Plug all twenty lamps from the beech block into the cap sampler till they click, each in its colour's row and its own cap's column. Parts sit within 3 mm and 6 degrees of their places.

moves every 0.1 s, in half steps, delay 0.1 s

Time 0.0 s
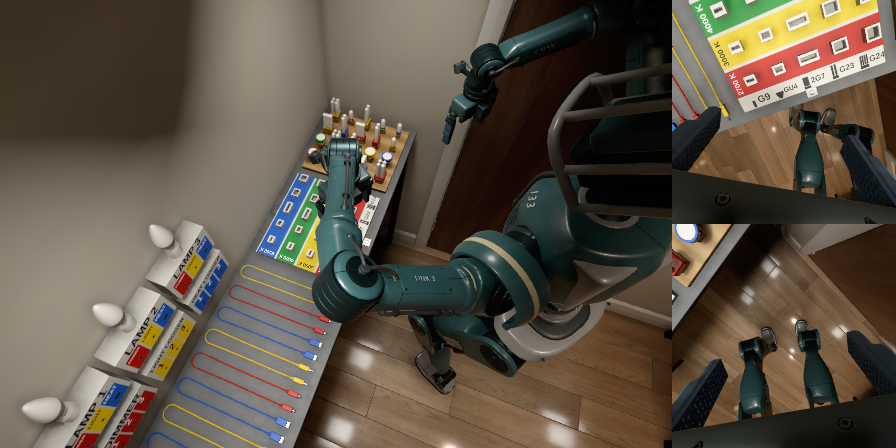C561 R583706427500600500583500556110e653627430 L503708368499600501583500556110e504638294

hold
B499502500
B495507500
B490514500
B486521500
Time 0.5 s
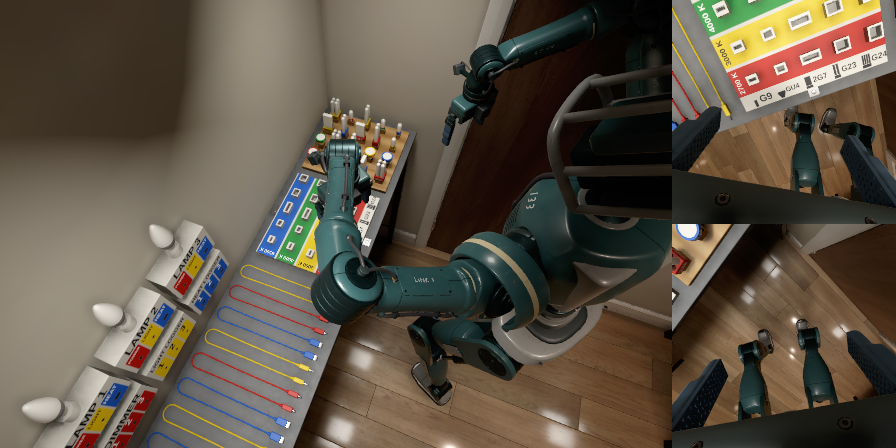C561 R581706424500600500583500556110e652627427 L502708365499600500583500556110e503638291

B482527500
B480531500
B478533500
B477534500
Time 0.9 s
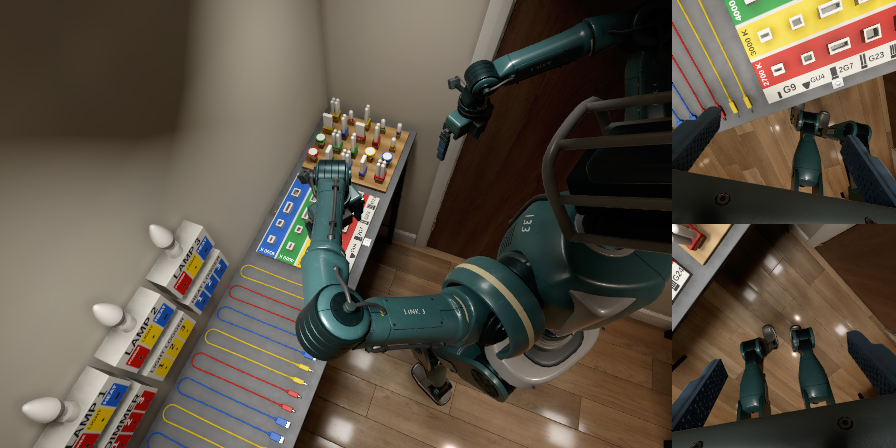C561 R576706410500600500583500556110e646627413 L496708351499600500583500556110e497638277

B478533500
B480530500
B483526500
B487521500
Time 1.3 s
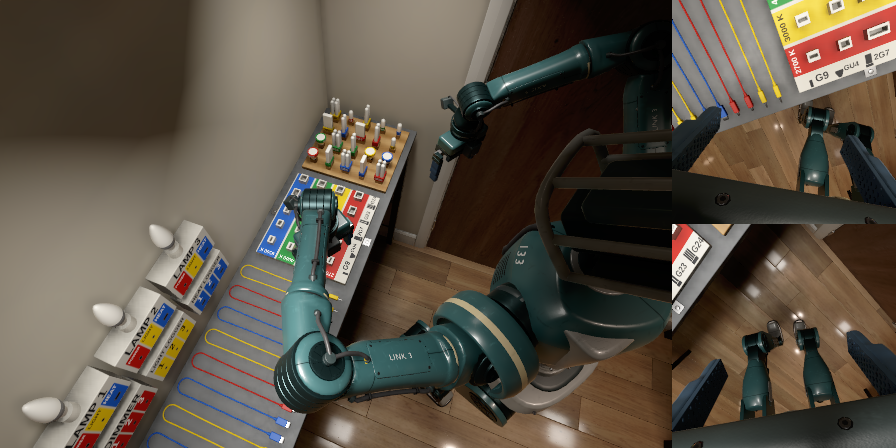C561 R570706397500600500583500556110e642627401 L490708338500600501583500556110e492638266

B491514500
B495507500
hold
hold
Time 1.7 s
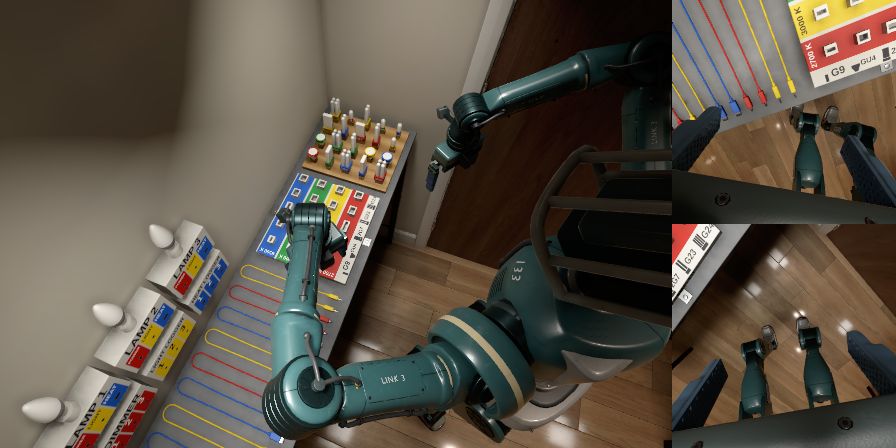C561 R568706391500600501583500556110e638627394 L488708332500600501583500556110e489638258

hold
hold
hold
hold
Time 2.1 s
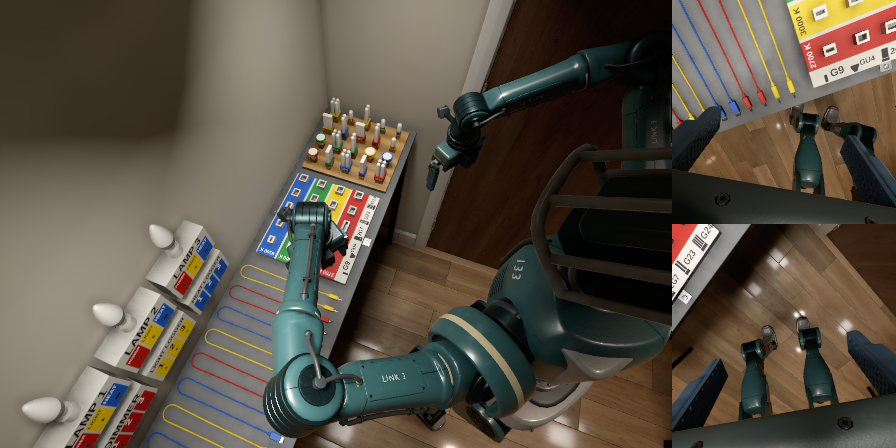C561 R568706391500600500583500556110e639627394 L488708332499600501583500556110e489638258

R498500497498502501500
R491500489494508506500
R483500480487514510500
R476500468482520513500
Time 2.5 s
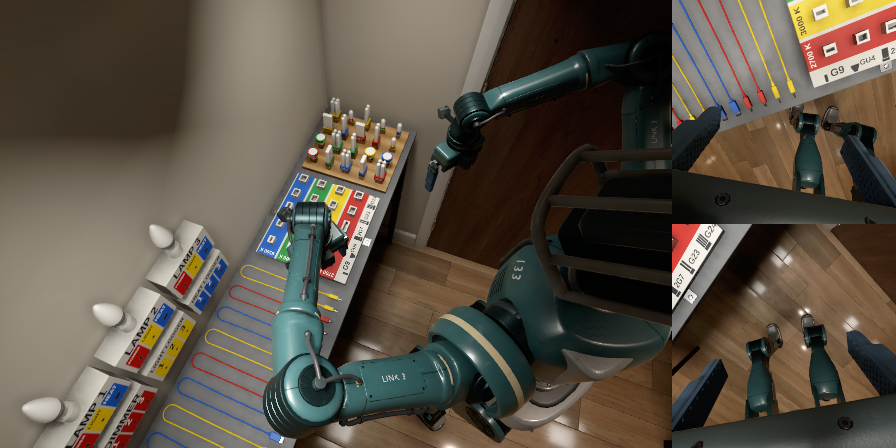C561 R566706389496600496586506551110e639628395 L488708332499600501583500556110e489638258

R467496459475526517500e507508508
R460490452468534521500e511510510
R452482447462544522500e514512512
R448474443456550524500e516518516
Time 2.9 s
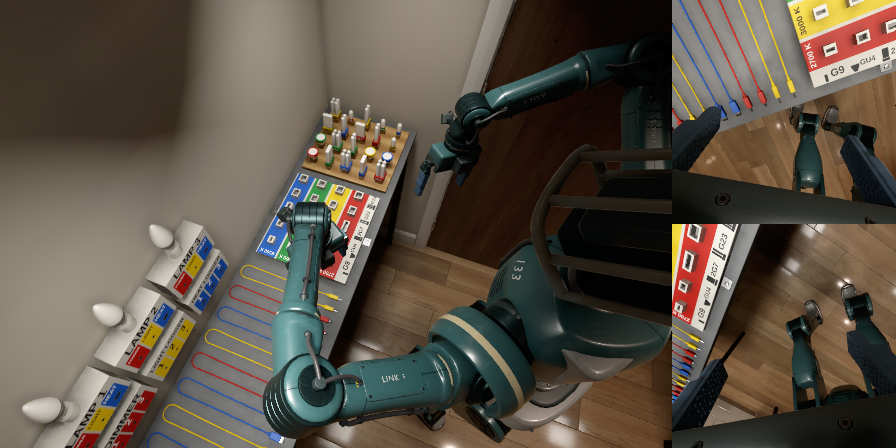C561 R559705380481596480592524530110e640629396 L488708332500600501583500556110e489638258

R440460442446556523500e518522519
R437446449436564521500e519524521
R433432458428570519500
R434422471421574516500
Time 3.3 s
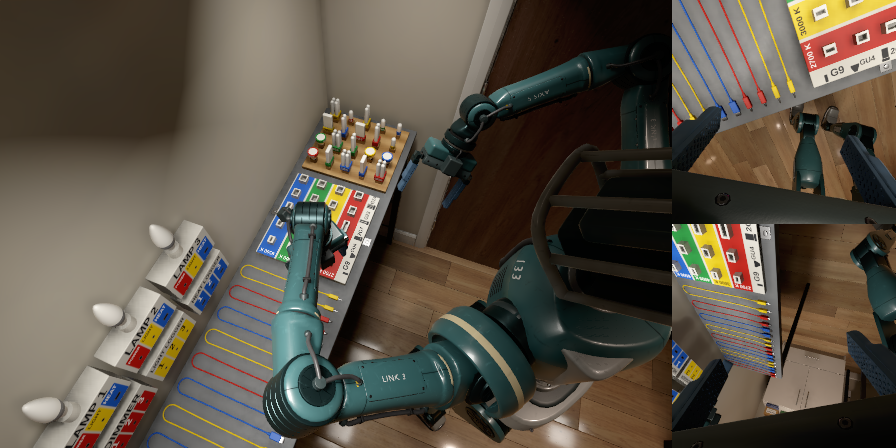C561 R544693368448574456585539466110e644634401 L488708332499600501583500556110e489638258

R437412491412576512500
R441404514401580509500
R447402540392582506500
R459408564385580502500
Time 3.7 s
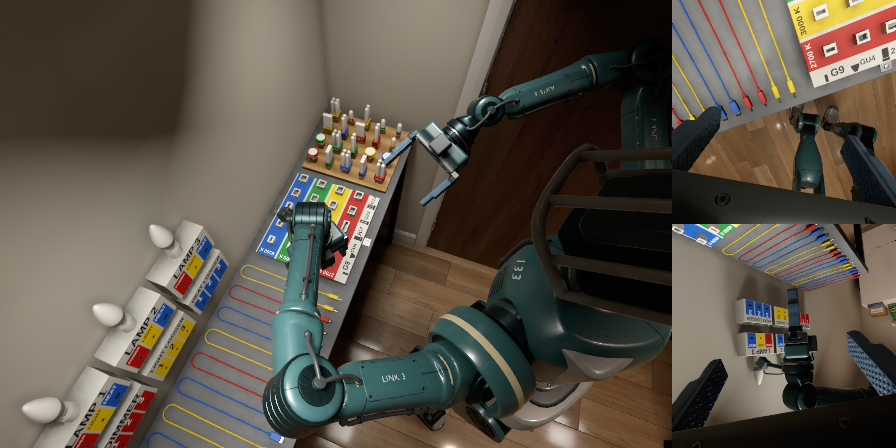C561 R532674370417536457545496411110e650640405 L488708332499600501583500556110e489638258

R473422588380580501500
R488442609373580501500
R505464622372578499500
R520482616372574499500e530528508
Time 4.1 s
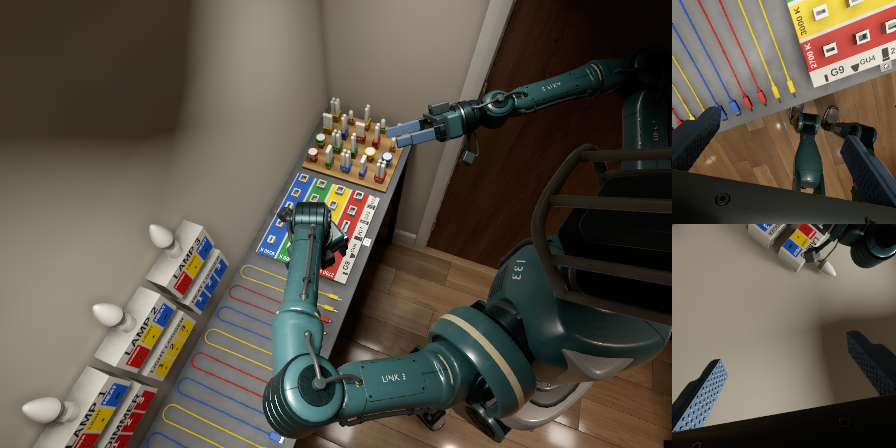C561 R528661388402512487501428431110e655646408 L488708332500600501583500556110e489638258

R534496596376568499500e529514502
R546514578379566499500e525510499
R555534563384564496500e527508498
R566554549388564494500e526506496
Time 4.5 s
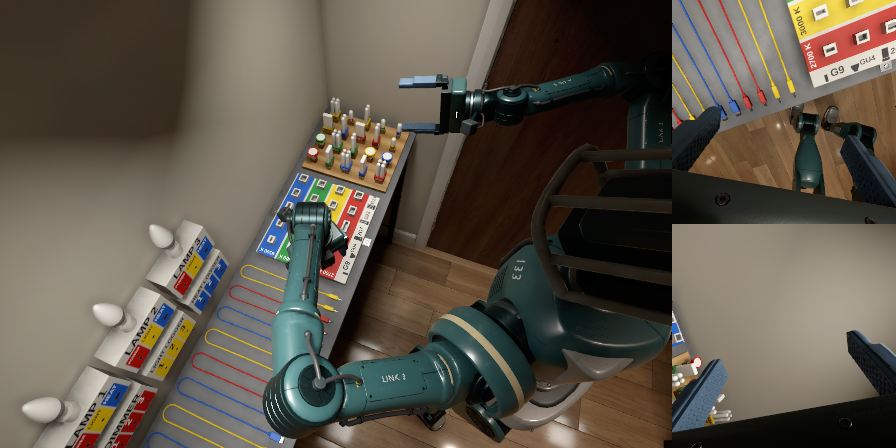C561 R538663409407522528487406530110e663651408 L488708332500600501583500556110e489638258

R574564531393564491500e523504496
R582570512400564487500
R588574495406564483500
R592572478414562481500
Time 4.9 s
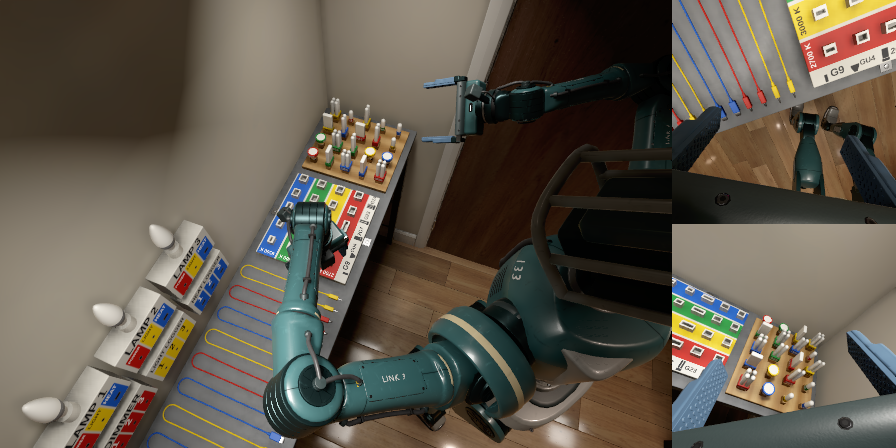C561 R553676413424551539508447584110e667652408 L488708332500600501583500556110e489638258

R595566465424560477500
R596558455434556474500e517508497
R597550448440554473500e515510498
R592540448448548470500e515508498
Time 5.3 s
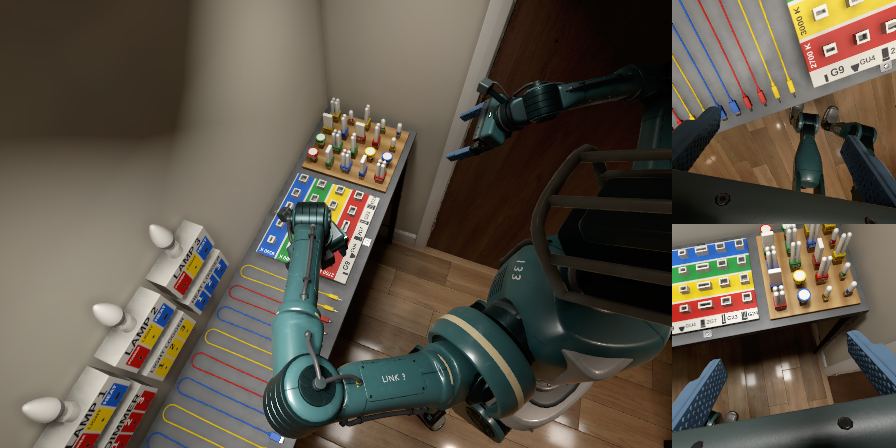C561 R576691404454584528547496588110e673654407 L488708332500600501583500556110e489638258

R590530447456544468500e512502497
R585522448463540468500e511500496
R577514453471534471500e510502497
R568508458475528473500e510502497
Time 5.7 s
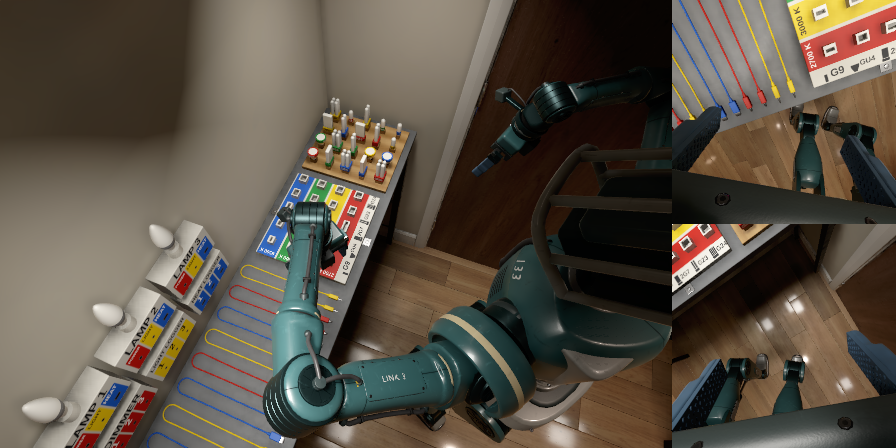C561 R594696392481597512571505570110e676655406 L488708332500600501583500556110e489638258

R559502465481522476500e506504499
R550500471485518479500
R540500477488514484500
R528498484493510488500
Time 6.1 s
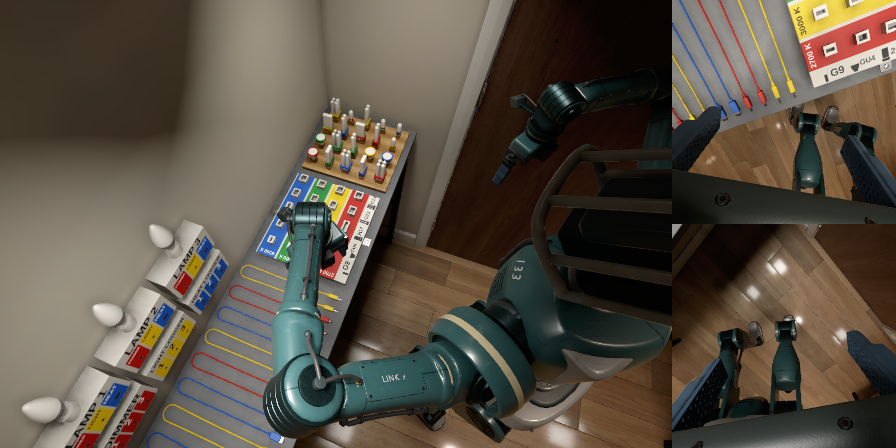C561 R605696386496600502581502559110e678655405 L488708332500600501583500556110e489638258

R517498490496506493500
R507500496498502497500
hold
hold
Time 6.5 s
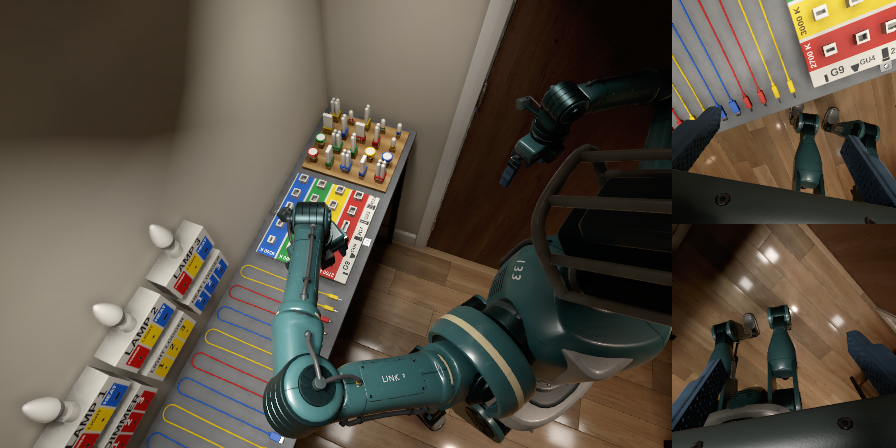C561 R608696385500600500583500556110e678655405 L488708332499600501583500556110e489638258

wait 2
B501500501
B504501508
B509502520
B514503533
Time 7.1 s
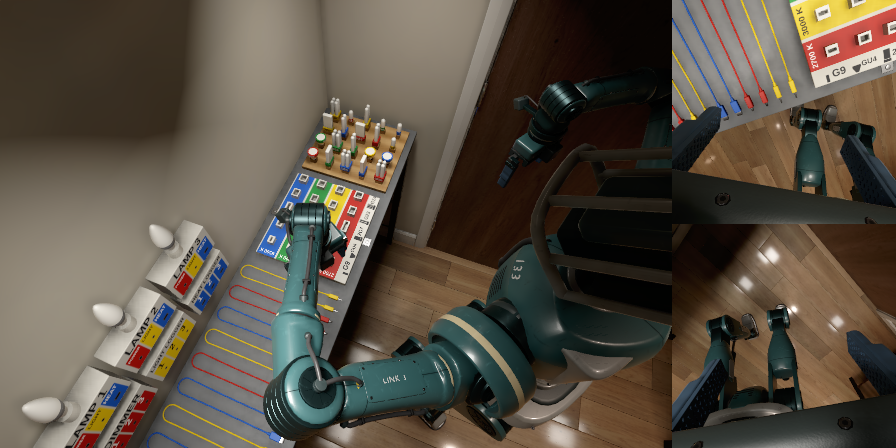C561 R604696386500600500581500559110e674655408 L486708330499600501581500558110e489638256

B519505544
B524507554
B528508563
B531509570
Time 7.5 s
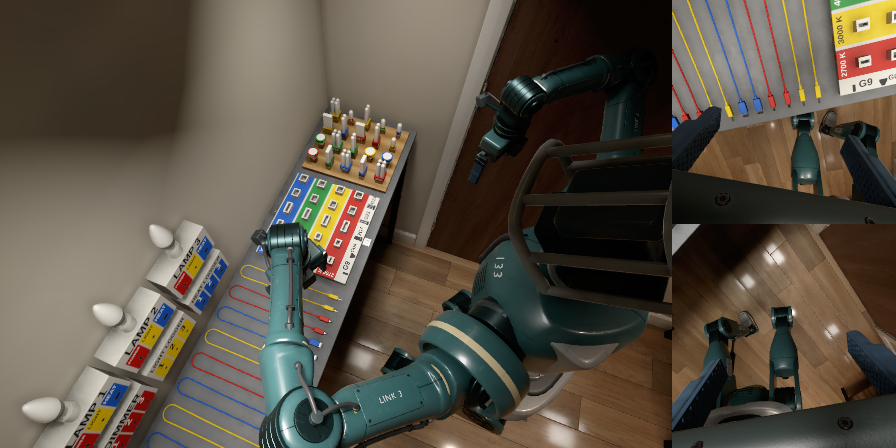C561 R582696390500600500571500570110e648655423 L474708317499600501571500570110e488638245

B532510575
B533511578
B533511577
B533510576
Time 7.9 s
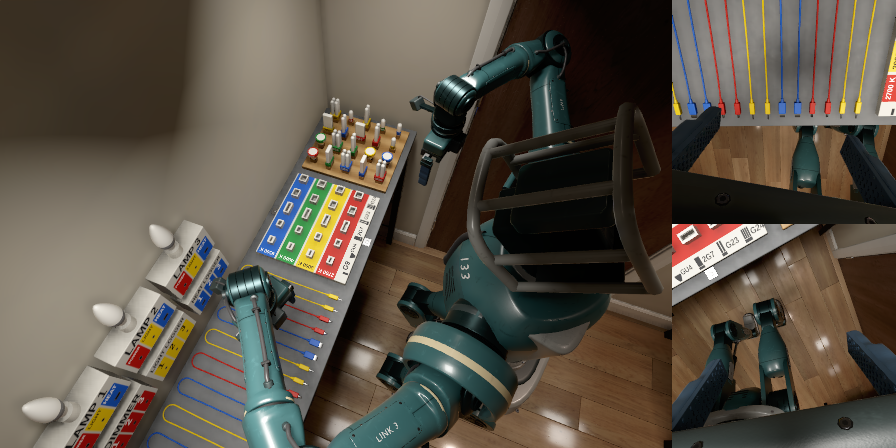C561 R549696390500600500553500585110e606655437 L460708295499600500554500584110e491638227

B532510573
B529509567
B526508559
B522506550
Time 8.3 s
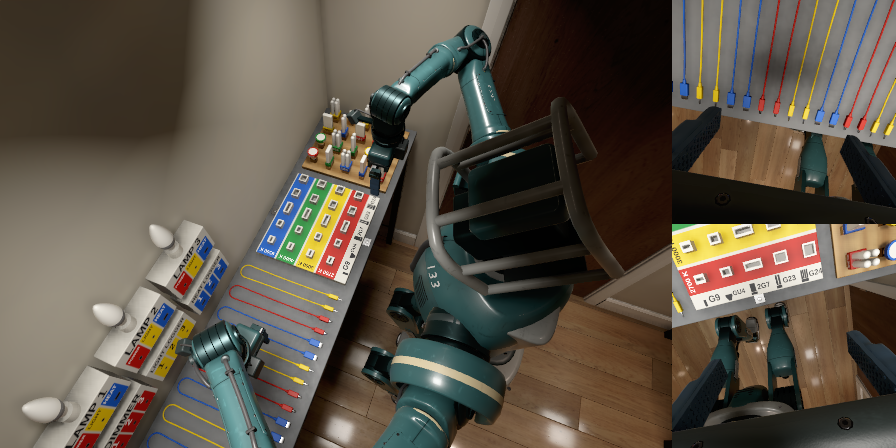C561 R520696384500600500535500594110e567655442 L453708273499600500536500593110e496638213

B517504539
B512503527
B506502514
hold
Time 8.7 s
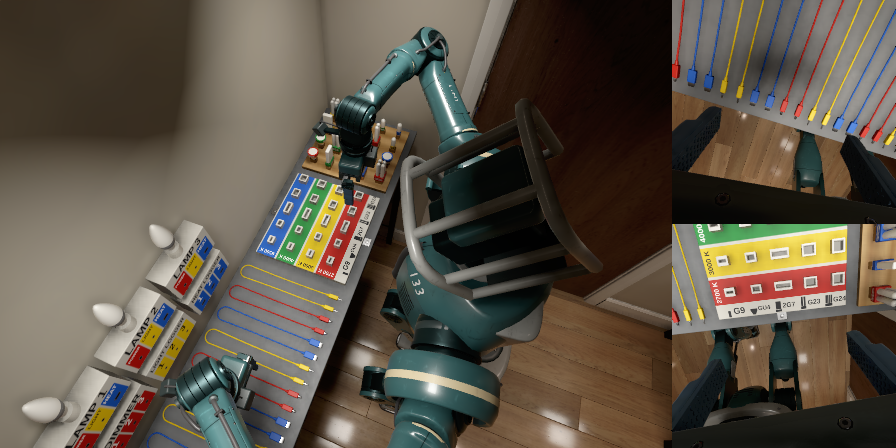C561 R508696380500600500527500596110e549655441 L451708263499600500527500596110e499638207

hold
hold
hold
hold
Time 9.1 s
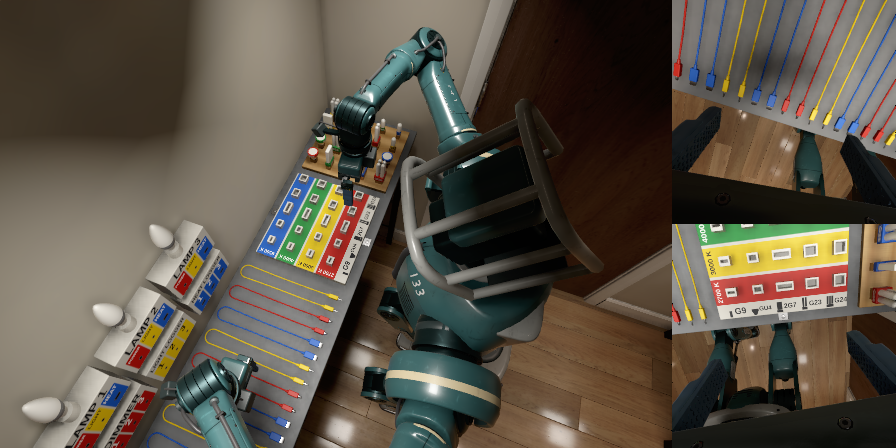C561 R509696380500600500527500596110e550655441 L451708263499600500528500596110e499638207

hold
hold
R510516524500502500460
R522534550500504500460
R533548571500504500460
